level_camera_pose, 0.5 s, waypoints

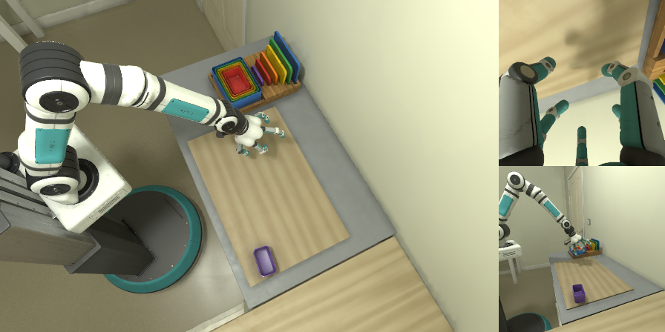R 62 951 458, 48 86 14, 69 -47 55, 128, tips 0 -74 147, 59 -19 149, 38 53 149, -45 61 147, -30 -10 147. Base. Camera 1104, 2 94 35, 100 -2 0
R516738365548586514569453555128t500500500i500500500m500500500r500500500l500500500 B500500500

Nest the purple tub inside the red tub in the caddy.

R520738331544589511588460473128i500501501m500500501
